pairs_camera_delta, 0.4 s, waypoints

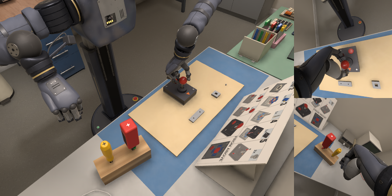R -199 48 590, 5 64 77, 70 53 -48, 0, tips 21 44 80, 17 47 124, 7 43 74, -10 40 67, -22 39 60. L 153 -82 875, 48 67 56, 81 -9 -58, 35, tips 14 -22 124, 24 -71 125, 6 -71 125, -10 -42 60, -21 -39 55. Base. Camera 1585, -5 -64 -77

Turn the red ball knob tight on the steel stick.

R: position x=+0 y=+0 z=+0 rotation rx=+0.1 ry=+0.0 rz=+0.0 grip=+1 thumb thumb_x=+0 thumb_y=+0 thumb_z=+0 index index_x=-1 index_y=+1 index_z=+1 middle middle_x=+0 middle_y=+0 middle_z=+0 ring ring_x=+0 ring_y=+0 ring_z=+0 little little_x=+0 little_y=-1 little_z=+1 | L: position x=+0 y=+2 z=-2 rotation rx=-2.6 ry=-33.5 rz=-40.2 grip=-1 thumb thumb_x=+1 thumb_y=-1 thumb_z=+0 middle middle_x=+0 middle_y=+1 middle_z=+0 ring ring_x=+0 ring_y=+2 ring_z=+5 little little_x=+0 little_y=+0 little_z=+3 | base forward=+0 left=+0 turn_left=+0.0
